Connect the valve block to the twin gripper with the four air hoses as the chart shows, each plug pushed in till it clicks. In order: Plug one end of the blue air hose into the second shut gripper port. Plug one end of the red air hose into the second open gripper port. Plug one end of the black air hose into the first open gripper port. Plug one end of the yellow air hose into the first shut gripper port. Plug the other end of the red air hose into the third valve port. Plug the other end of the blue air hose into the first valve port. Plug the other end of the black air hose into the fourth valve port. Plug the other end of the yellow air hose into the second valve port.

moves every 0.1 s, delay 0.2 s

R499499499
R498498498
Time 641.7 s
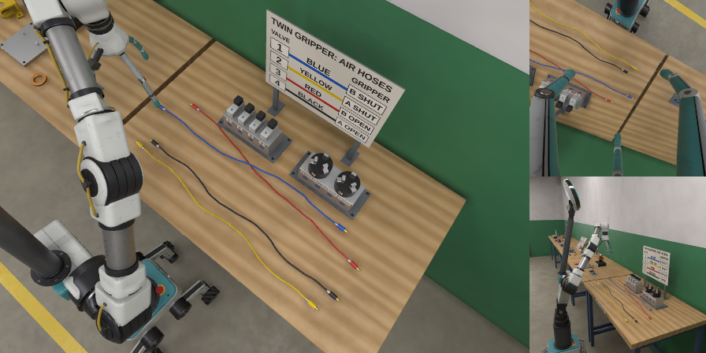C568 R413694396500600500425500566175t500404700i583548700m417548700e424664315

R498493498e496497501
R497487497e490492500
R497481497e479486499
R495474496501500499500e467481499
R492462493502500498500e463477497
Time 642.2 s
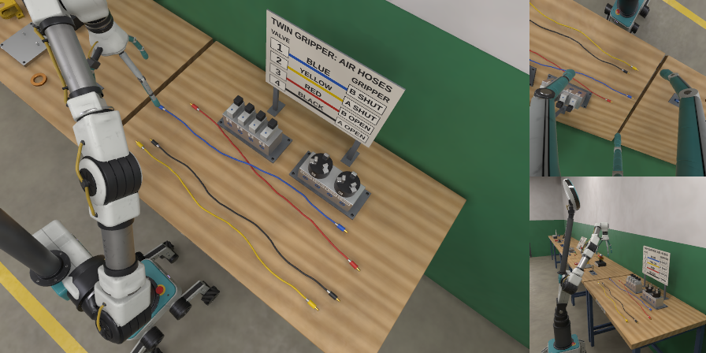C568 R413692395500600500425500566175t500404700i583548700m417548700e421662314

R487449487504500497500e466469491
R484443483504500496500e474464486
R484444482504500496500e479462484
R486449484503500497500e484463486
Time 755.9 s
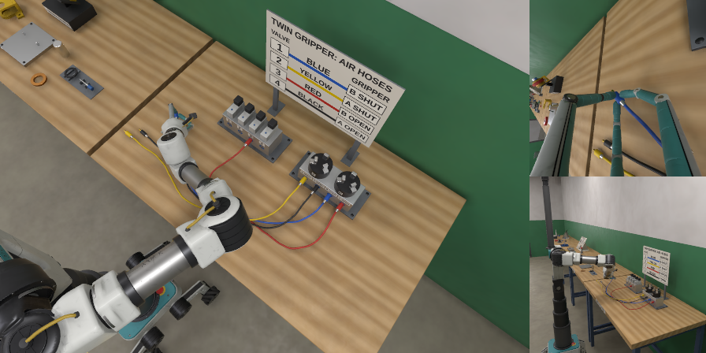C568 R424767417485561578511579440010t500490698i511504698m488505698e482681295

R533496475501526499500
R532497476501526499500
R532498476501526499500
R533497476500526500500
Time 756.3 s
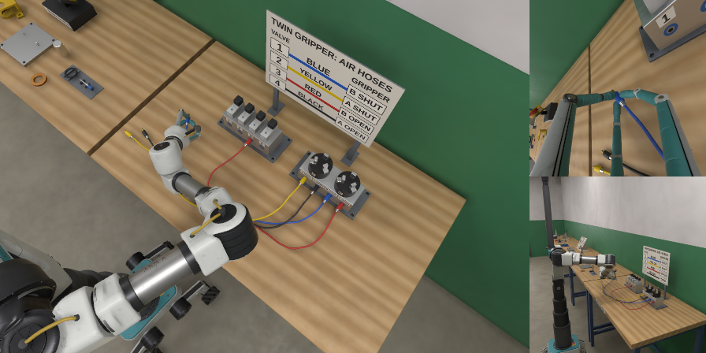C568 R436766409506561579495580440010t500490698i511504698m488505698e485681291

R533498476500526500500m512498496
R532498477500526499500
R531498479500525499500
R529499482501523499500
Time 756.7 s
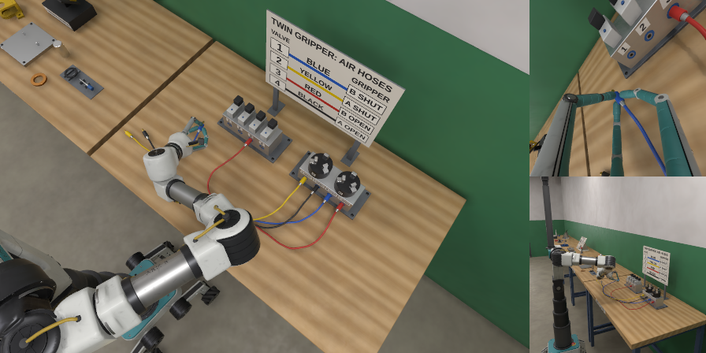C568 R448765402527560575478580444010t500490698i511505698m488505698e486683289

R525504492501519499500
R522510501500515499500
R517514510500511499500
R513514513500508500500
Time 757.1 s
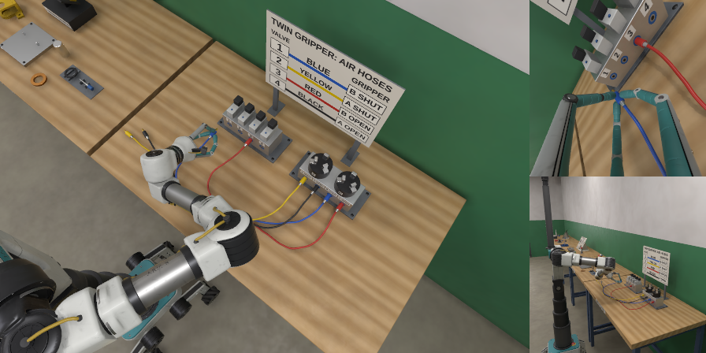C568 R458766398543560567467580450010t500490697i511505698m488505698e485686290

R509509512500505500500
R506504509
R504501506
R502500504m513498496
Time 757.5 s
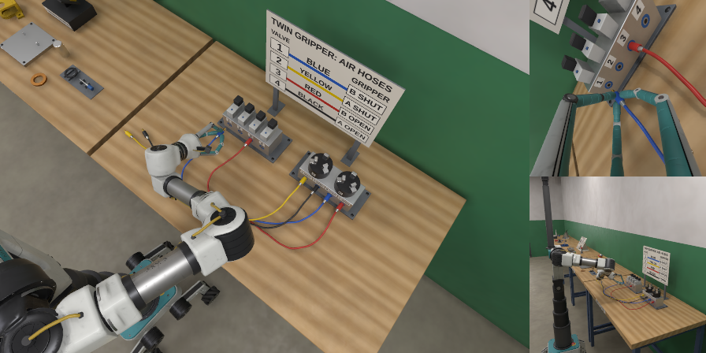C568 R462770401548560564464580452010t500490697i511505698m488505698e482689293

Ri489498497
hold
hold
hold
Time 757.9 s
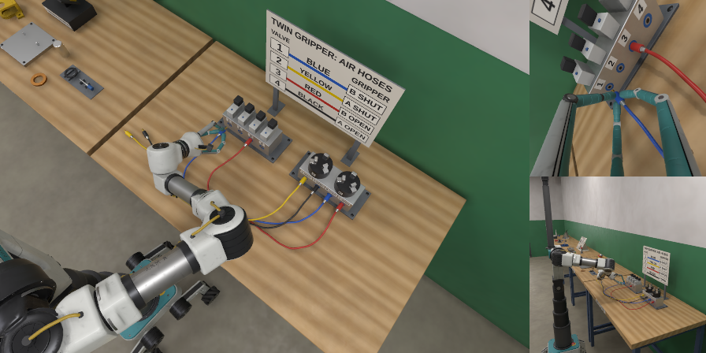C568 R463770402548560564463580453010t500490697i511505698m488505698e482689293

Ri488498496
hold
hold
R502498503500499500500
R505498506
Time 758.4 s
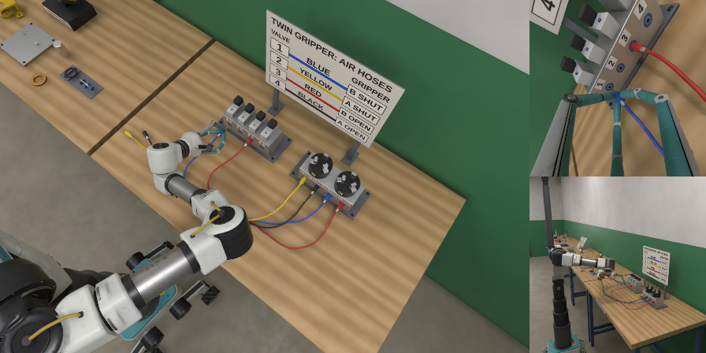C568 R463770402548560564464580452010t500490697i511505698m488505698e482689293

R507498508499499500500t501500500
R506499508499499500500
R505498508
R505498508
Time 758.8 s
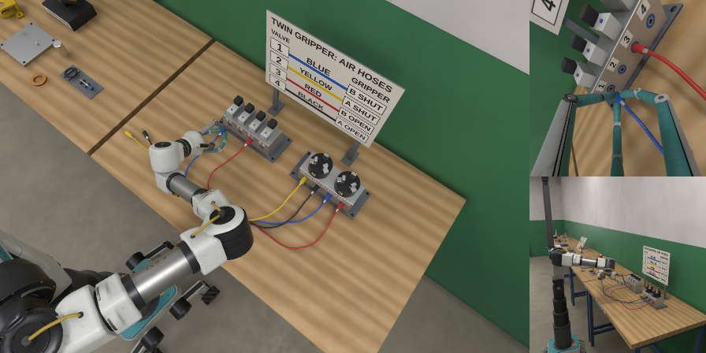C568 R465770404548560564464580452010t500490698i511505698m488505698e482689293

R504498508
R504497507t500503499i491496497m509497497
hold
Rt500502499
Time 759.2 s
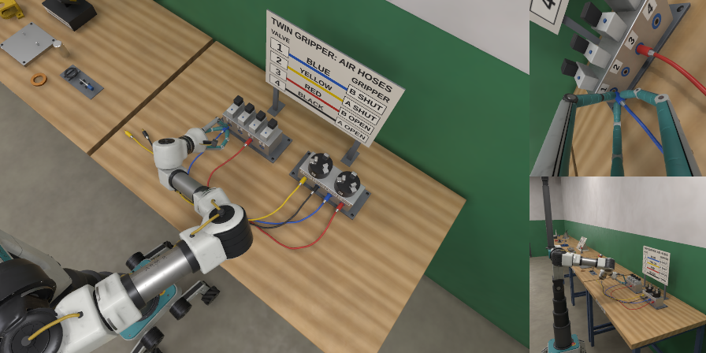C568 R466770406547561564464579451011t500490697i511506698m488506698e482689293

Rm509496497
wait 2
Rt500499500i495498498m505498498
Rt500500501i500500501m500500501
Rt500499500i501500500m499500500
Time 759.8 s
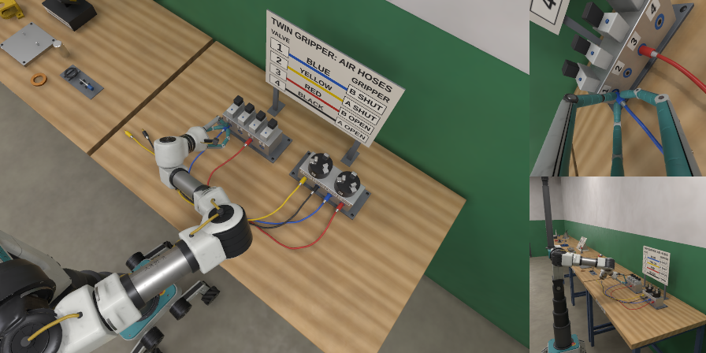C568 R467770407547561564464579451010t500491697i511505698m488506698e482688294

Rt500498500i501501500m499501500
Rt500497499i502501499m499501499
Rt500498500
hold
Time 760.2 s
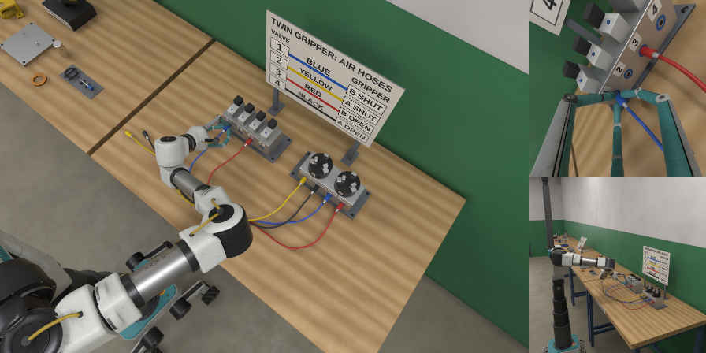C568 R468770408547560564464580451015t500489697i513506698m486507698e482688294

hold
R497500498
R495501496501500499500t500497501i501501501m500500501
R492502492502501498500t500495502i502502501m499501501
R489504489t500495502i502502501
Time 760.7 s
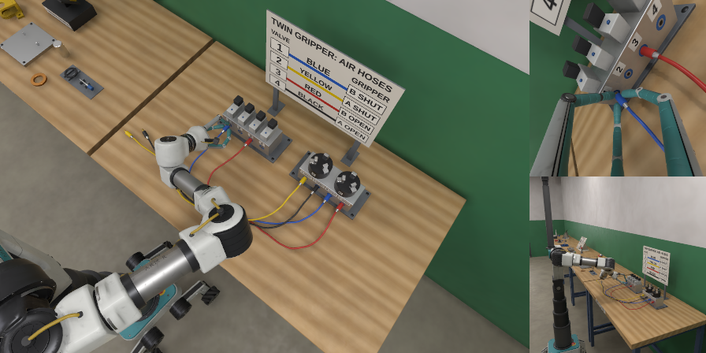C568 R467770407547560564464580451016t500488697i514507698m485508698e482689294

R488504489503502498500m499501501
R490503491t500498501
R493501494
Rm500501500
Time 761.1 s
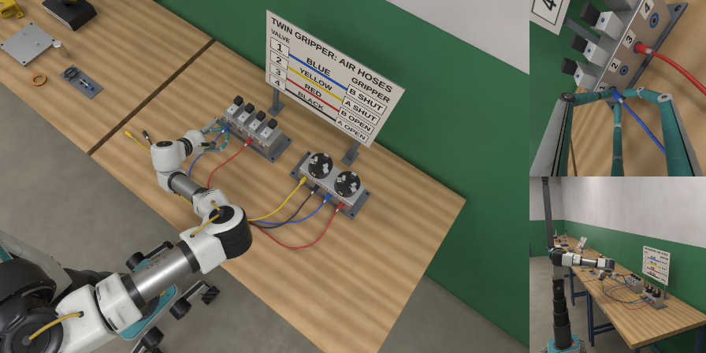C568 R465771404549558565465581454023t500482699i516509699m484509699e481691293

hold
hold
Rt500503500i498499501m503498500
Rt500505500i496498501m505497500
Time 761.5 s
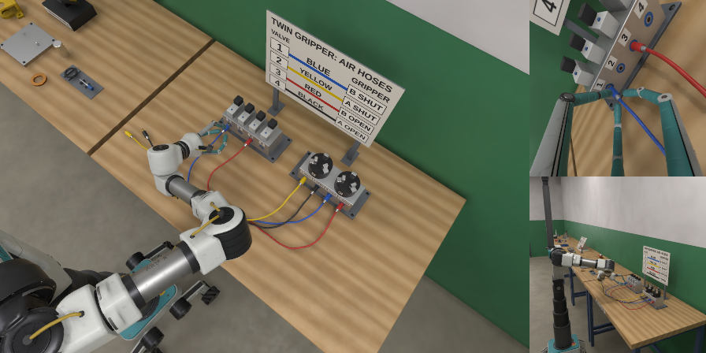C568 R464771403550557565465582455024t500481700i516509699m484510700e481692293

Rt500505500i496498500
Rt500505500i494497500m505497500
Rt500506500i495497500m505497500
Rt500500499i495497500m505497500
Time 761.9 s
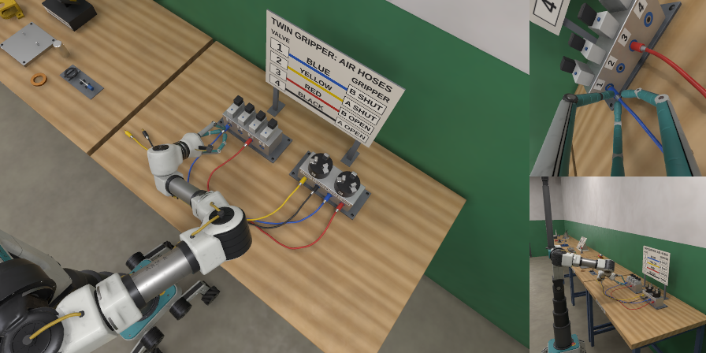C568 R464771403550557565465582455013t500487700i511506700m489506700e481692293

Rt500502499i498499499m502499499
R501498502t500508497i491495496m509495496
R503496505t500514496i485492493m515492493
R505494508t500516495i481489492m519489492
R507494510
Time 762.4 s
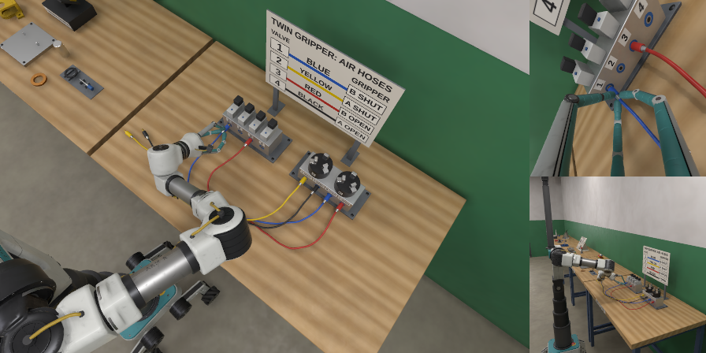C568 R464771404550557565465582455007t500491699i508505700m492506700e481692293

R509494512
R510494514
R510494514t500508497i482489492m518489492
R511493515t500501500i489492496m511493496
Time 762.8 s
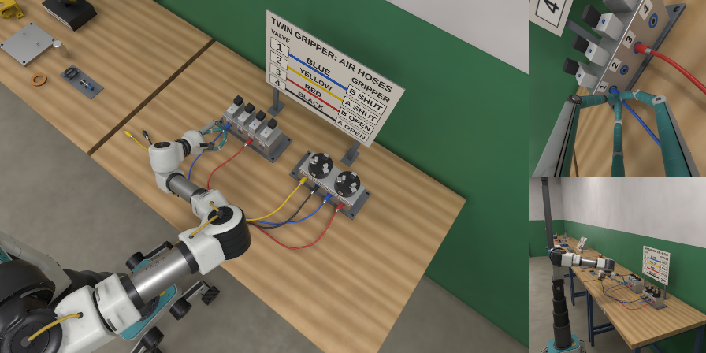C568 R465770405549558565465581454003t500497697i508507700m492506700e481691294

Ri490492496m509493496
hold
R506498507
R504499504
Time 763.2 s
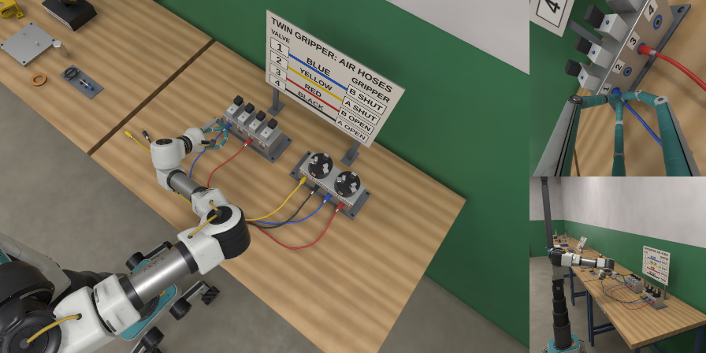C568 R466769406549559565464581453005t500498697i509510700m492509699e481690294

R501502501e501500499
R498503498
R497503497
R497503497i490493497m509494497
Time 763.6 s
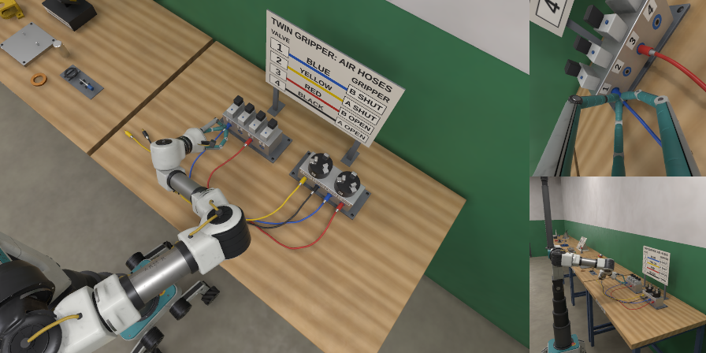C568 R466769406549558565465581454004t500496698i509507699m492506699e481690294

R497502497i490495497m509496497
hold
hold
R498500499
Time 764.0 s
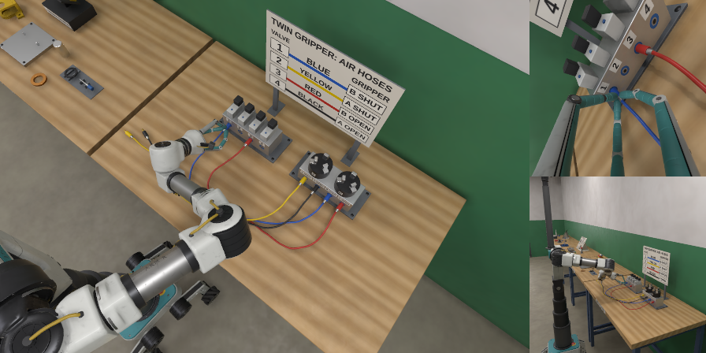C568 R465770405550557565465582455004t500494699i509505700m492504699e481691294

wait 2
Rt500502499i495498499m504499499
Rt500501500i500501500m500501500
Rt500499500i501501500m499501500
Rt500499500i501501500m499501500
Rt500498500i501501500m498501500
Rt500498500i502502500m498502500
Rt500491500i505504499m494504500
Rt500490500m495504500
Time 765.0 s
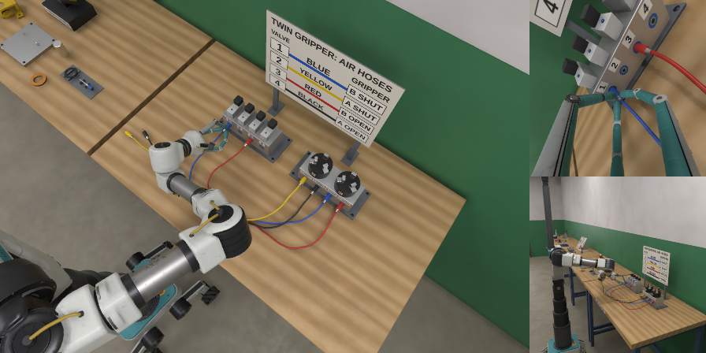C568 R465770405550557565465582455011t500490699i512506700m489505699e481691294

Rt500494500
hold
R497496498500499499500t500496500i504503500m496503500
R494491494500498499500m496503500
R487484488500493500500t500495500i505503500m495503500
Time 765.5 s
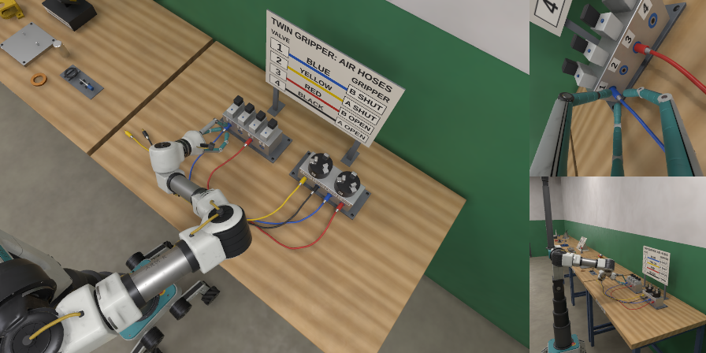C568 R465770405550557565465582455025t500481699i516509699m484509699e481691294

R476476482499487500500t500494500i506503500m494503500
R465476482499479500500
R454483487499472500500
R448493494498468500500
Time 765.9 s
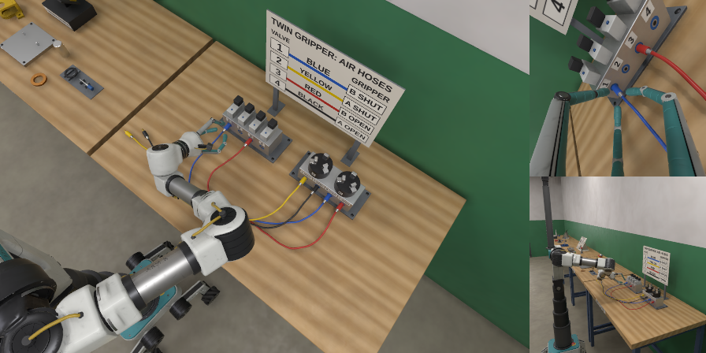C568 R461766402544557569469582452041t500473699i523514699m477513699e485686289

R444500499498465500500
R442502501498464500500
R442503502498463501500
R443502502498463501500
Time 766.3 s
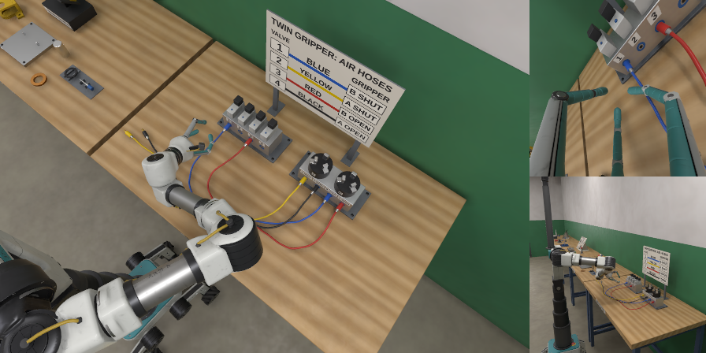C568 R444763400520559579487581443044t500471699i525514699m475514699e488683285

R443502504498462501500
R443502504498463501500
R443504504498464500500
R446506504498468500500
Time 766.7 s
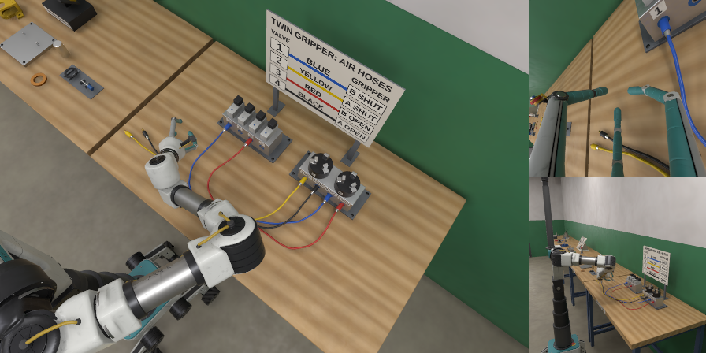C568 R424764401488560579510580441044t500471699i525514699m475514699e488680286

R449510504499473500500
R455512504499479501500
R463513503499485501500
R474510502
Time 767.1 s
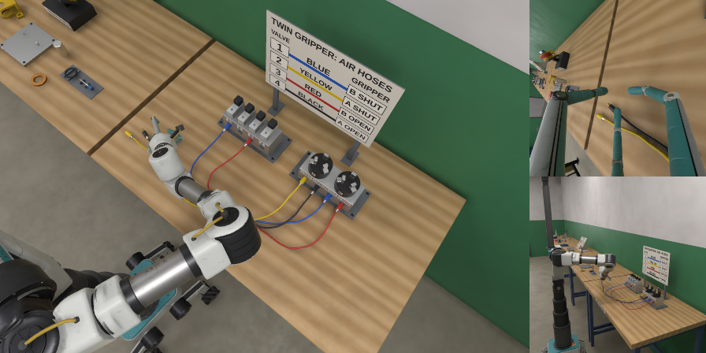C568 R406767402463562570529579446044t500471699i525514699m475514699e484680292

R484506501500495500500
hold
R496500500
hold
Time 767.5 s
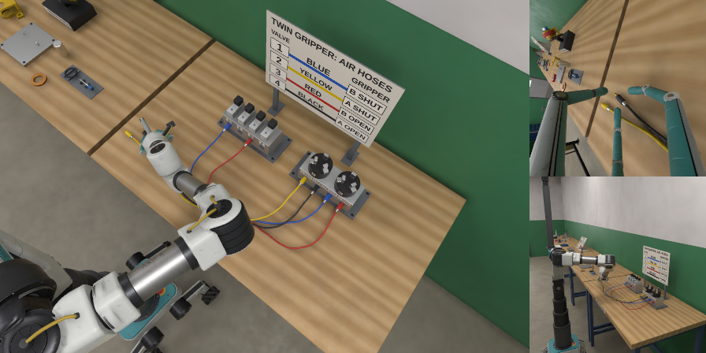C568 R398770402456562565534579449044t500471699i525514699m475514699e482683295

hold
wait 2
R495503501t500504500i496498500m504498500
R491507503
R486513505t500504500i496498500m504498500
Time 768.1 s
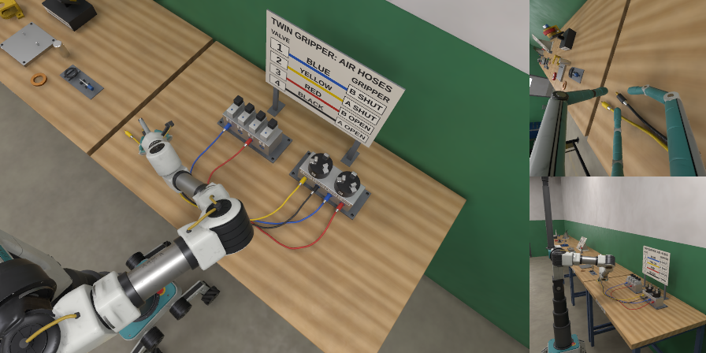C568 R397771402455561565534579449042t500473699i524514699m476513699e482683295

R483518506500499500500i497498499m504498499
R485520506t500506499i491495498m509495498
R488520505t500503500i497498500m502499500
R493516503t500503501i498499501m501500501
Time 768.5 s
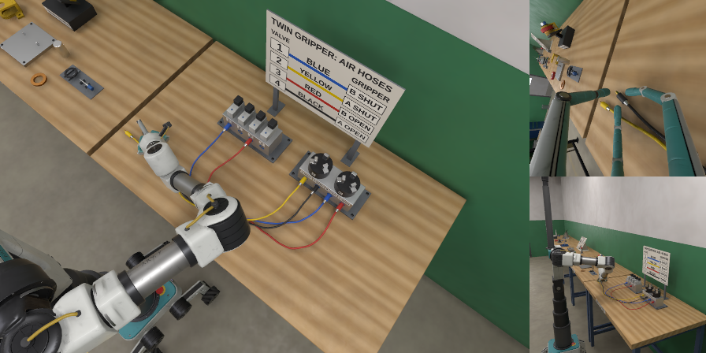C568 R393775404455562565535579449028t500478699i517510698m483510698e479688297

R496512502t500501500i499499500m501499500
Rt500506499i492495498m509495498
R498504500t500509497i489495496m512494496
Rt500508498i490496497m511496497
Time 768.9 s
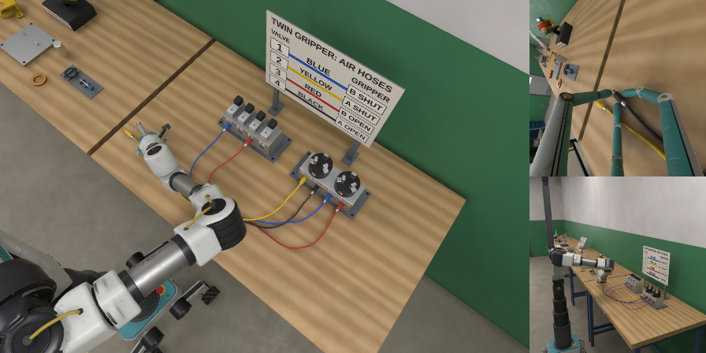C568 R392780404455561565535579449018t500483699i513506698m486506698e477692298

Rt500495502i505505502m496506502
Rt500497501i499502501m501503501
Rt500503499i493499499m508499498
Rt500509497i489496497m511496496
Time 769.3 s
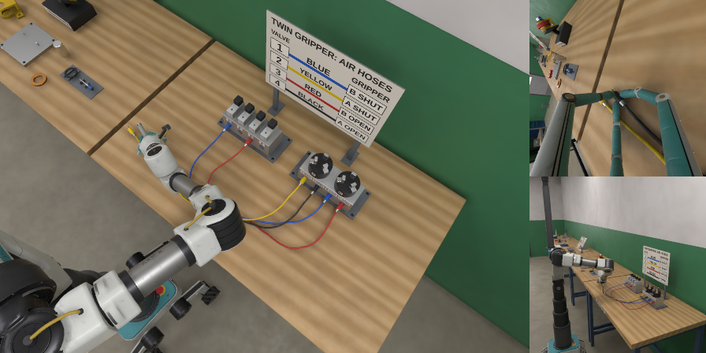C568 R392780404455561565535579449016t500484699i513505698m487505698e477693298

Rm511497497
Rt500505499m511497497
hold
R499497500i490497497
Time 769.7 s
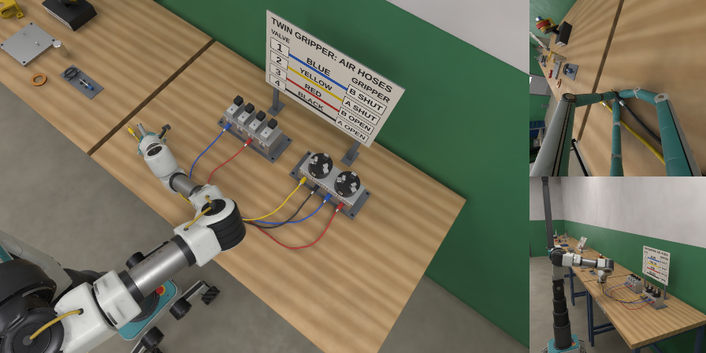C568 R392780404455561565535579449011t500489697i511503698m488503698e477693298

R499491500t500505499m511497497
R500483499i489497497
R500475498t500505499m512496497
R500475497m512496496
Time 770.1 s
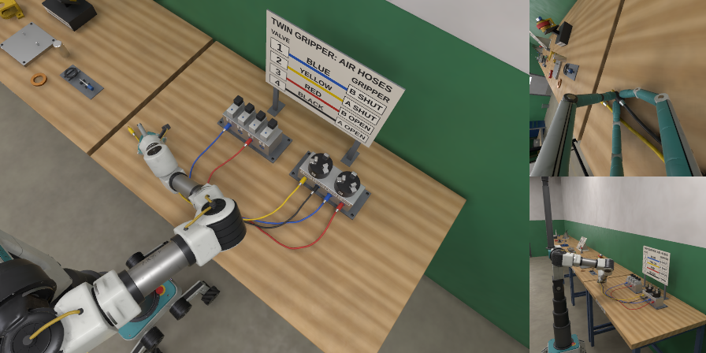C568 R392778404455561565535579449010t500490697i512504698m488504699e478691298

R500481498
hold
hold
hold
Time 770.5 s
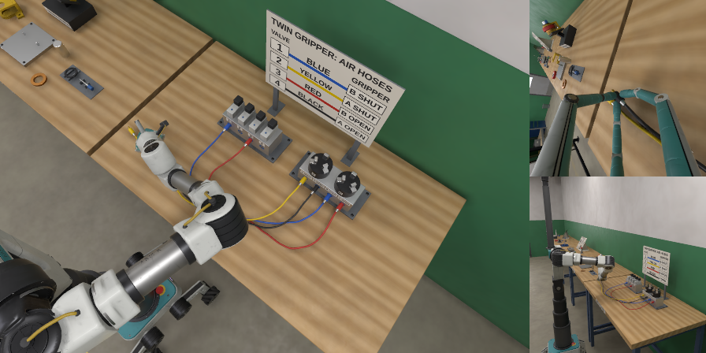C568 R392772404455561565535579449010t500491698i512504698m489505699e479685298

hold
R505496497500503500500
R513494494500506500500
R528489488500512500500
R542486483500517500500m511495496
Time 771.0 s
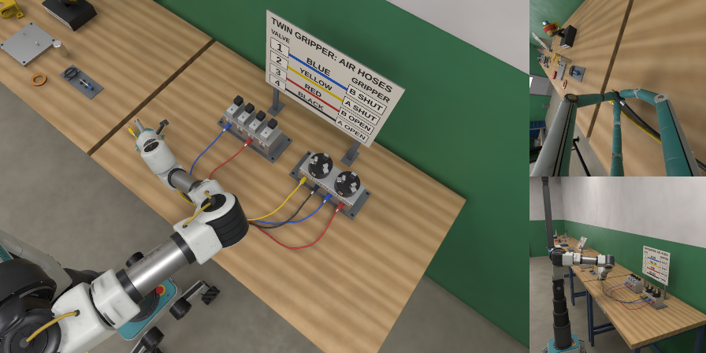C568 R393771404456561565534579449010t500491698i512504698m489505699e480684297

R554484478500522500500
R562485476501525500500
R566489474501526500500
R567493474501526499500
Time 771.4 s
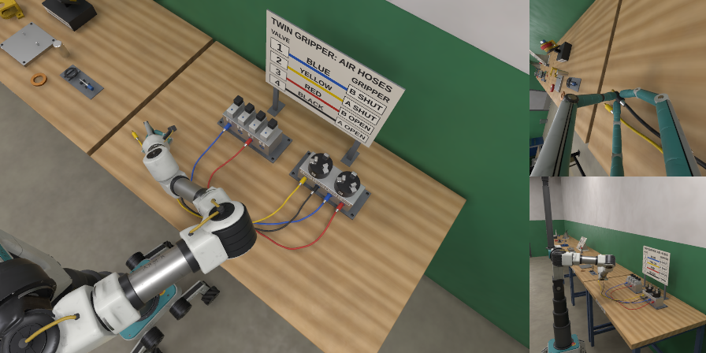C568 R407768399468561572524579444010t500491698i512504698m489504699e487680288

R568496474500526499500
R567497475500526499500e517510457
R568497475500526500500m512496496e516514454
R568498475500526500500e513515457
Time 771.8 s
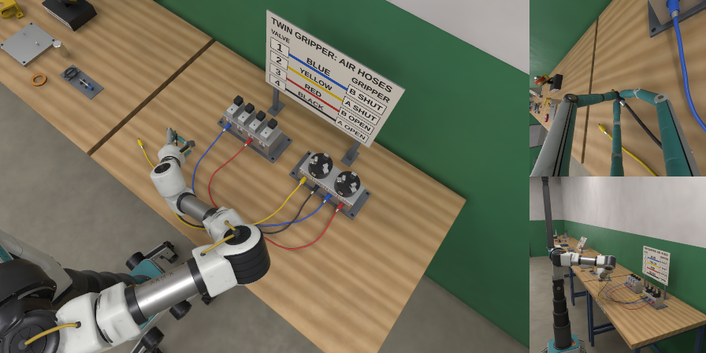C568 R430766392489561579508579440010t500491698i511504698m488504699e493680275

R569498475500526500500
R568498475500526499500
R568498476500526499500
R567498477500526499500
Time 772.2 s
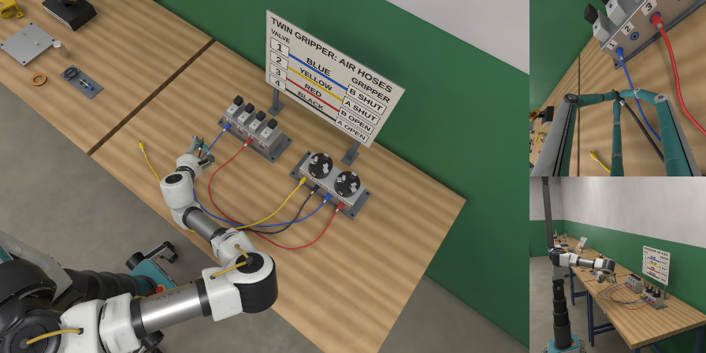C568 R453765384510561579491579440010t500491698i511504698m488504699e497684262

R565498478501526499500
R562499480501524499500
R552503489500521499500
R541508499500518500500e499504504
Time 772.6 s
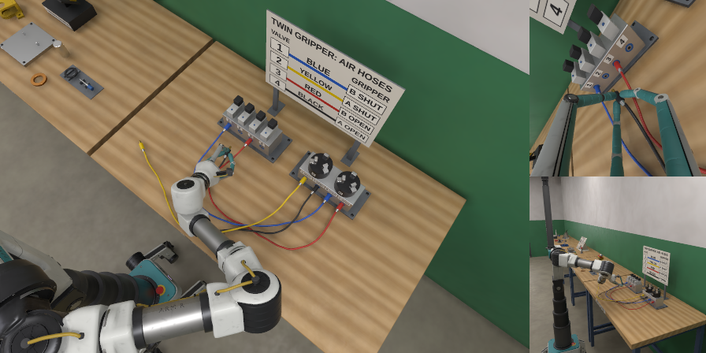C568 R475765377532561573475580445010t500491698i511504698m488504699e499685255

R528513508500514500500i489495497e496506516
R519514513500510500500
R511510513500506499500i489495496
R508505511
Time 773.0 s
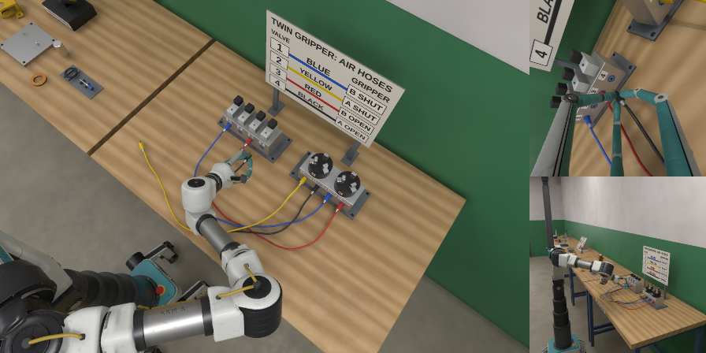C568 R490768376544561566465580450010t500491698i511504699m488504699e498686258

R504502507i489496496
R502500505500501500500
hold
hold
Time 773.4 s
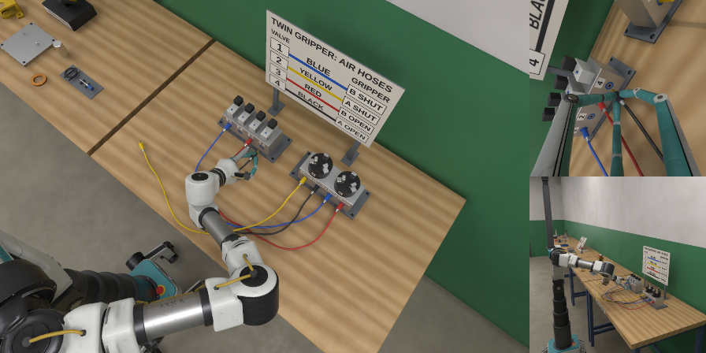C568 R493770379548560564464580452009t500491698i511504699m488504699e497687261

hold
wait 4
R502499502500499499500
R504499504501498499500
R506499506501497498500
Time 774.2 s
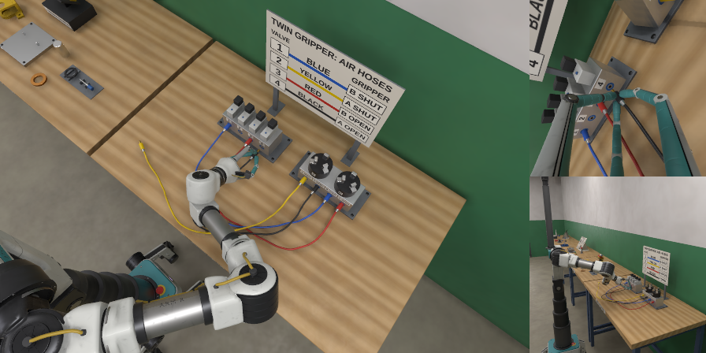C568 R493770380548560564463580452009t500491698i511504699m488504699e497687262

R506499507501498499500
R506498508
R505498509
R505497508t500503499
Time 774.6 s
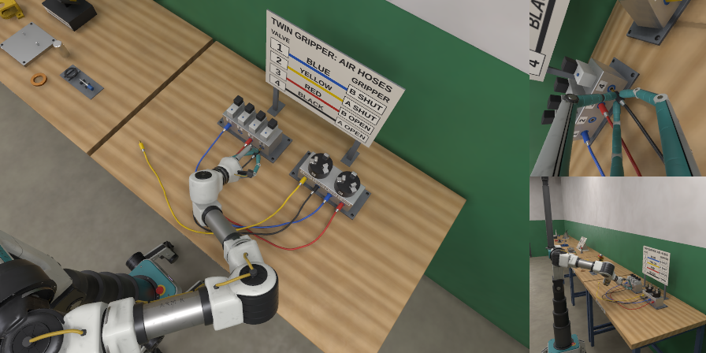C568 R495770382547559566466581452009t500491698i511504699m488504699e497688262

R504497507m513496496
hold
hold
R501498502i488495495
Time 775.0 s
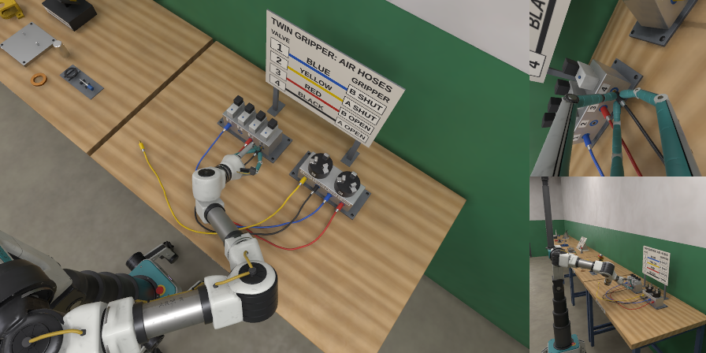C568 R496770384547559566466581452009t500492697i511504699m488505699e497687263

Rm513495495
hold
hold
Rt500501500i494497498m506498498
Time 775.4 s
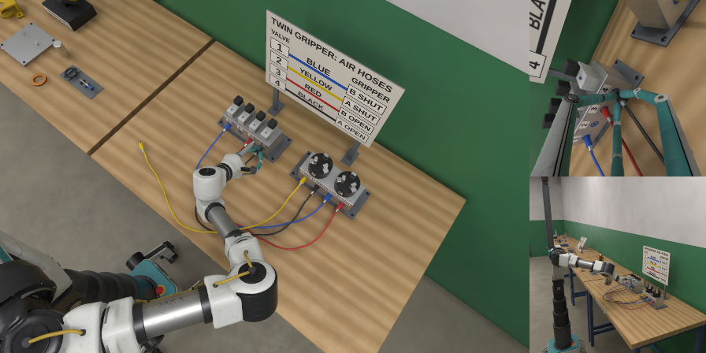C568 R497770384547559566466581452009t500492697i511505698m489505699e497687263

Rt500499500i499500500m500500501
Ri501500500m499500500
Rt500498500i501500500m499500500
Rt500497500i502501500m499501499
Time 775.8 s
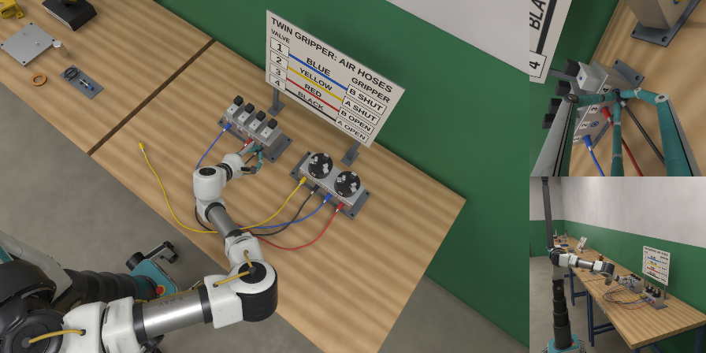C568 R497770385547559566466581452012t500491697i512505699m487506700e497687263

Rt500497500i502502500m498501500
Rm498501500
Rt500497501i501501500m498502500
R498499498t500495502i501501501m499502500
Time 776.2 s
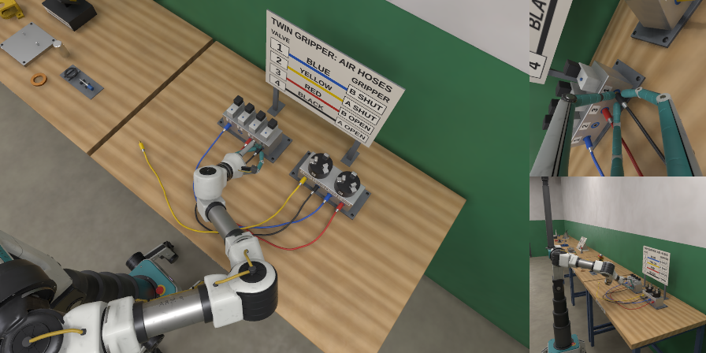C568 R497770385547559566466581452017t500488697i515507699m485507699e497687263

R495500496500501499500t500495502i501502501
R492502493501502499500m500501500
R488503490t500498500i501501500
R488503490502502499500t500499500
R491501492
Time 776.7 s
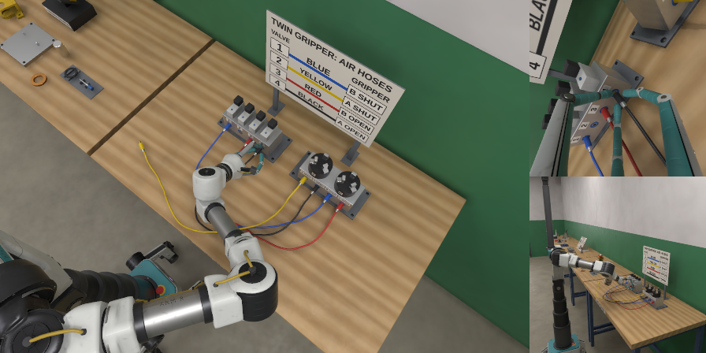C568 R496770383548559565466581453023t500482699i515509699m484509699e496688262

R493501495
hold
hold
hold
